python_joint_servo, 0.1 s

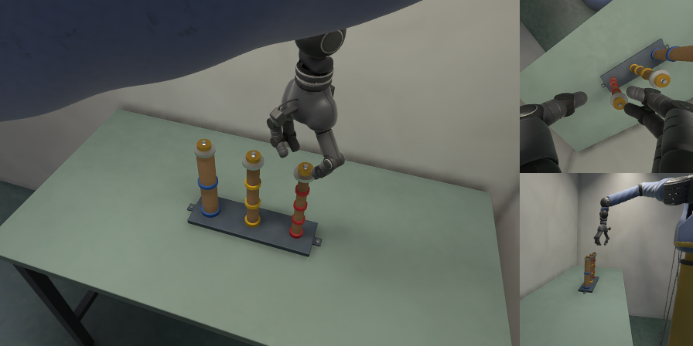R joints 62 145 -92 124 -62 8 77, 9 -798 345, 0 -1 -100, 99 -11 0, 60, tips 0 -42 167, 15 41 169, -15 41 169. Torso joints 828. Base. Camera -330 -358 859, 51 -49 -71, -68 -74 2
arm.servo_j([1.085, 2.526, -1.607, 2.158, -1.078, 0.138, 1.340])
arm.gripper.move(0.060)
arm.move_thumb(0.000, -0.042, 0.167)
arm.move_index(0.015, 0.041, 0.169)
arm.move_middle(-0.015, 0.041, 0.169)
torso.move(0.828)
base.move(0.000, 0.000, 0.000)

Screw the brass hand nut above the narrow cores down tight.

arm.servo_j([1.077, 2.547, -1.597, 2.177, -1.084, 0.155, 1.342])
arm.move_index(0.015, 0.040, 0.169)
